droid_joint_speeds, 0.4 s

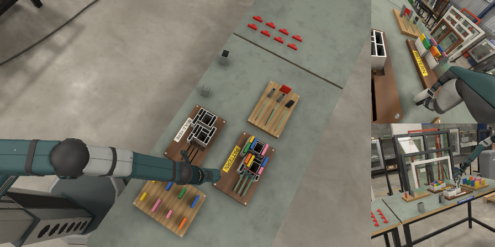R joints 59 83 53 7 0, 449 -616 913, 0 0 -100, 52 -86 0, 8, tips 15 29 124, 16 60 126, 6 44 71. Torso joints 862. Base. Camera 275 -589 1960, 29 16 -94, 52 -85 2

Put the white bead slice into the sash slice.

[0.00, -0.35, 0.32, 0.03, 0.00, 1.00, -0.001, 0.016, -0.005, 0.003, -0.016, -0.008, 0.000, 0.000, -0.009, 0.000, 0.000, 0.000, 0.000]
